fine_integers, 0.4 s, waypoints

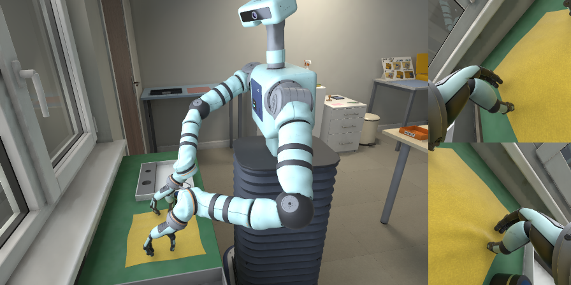R 471 140 13, 2 0 -100, 99 12 2, 29, tips 12 16 104, 18 56 105, 4 60 105. L 447 342 24, 3 0 -100, -99 -12 -3, 48, tips 12 -9 105, 18 -70 105, 3 -70 105. Base. Camera 298 952 643, -4 -92 -40, -100 6 -3
47092,14023,1269,20706,23417,223,2883,1228,1650,10421,1773,5598,10488,360,5987,10478,44745,34217,2422,-23373,20671,-279,4823,1207,-924,10476,1785,-7014,10550,298,-7000,10528,0,0,0

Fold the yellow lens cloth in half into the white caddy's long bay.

47235,13965,1033,20697,23374,275,1791,1298,1919,10437,1773,5724,10540,361,5953,10503,44766,34228,2409,-23375,20673,-277,4817,1226,-977,10475,1781,-7036,10550,303,-7017,10528,6,8,0
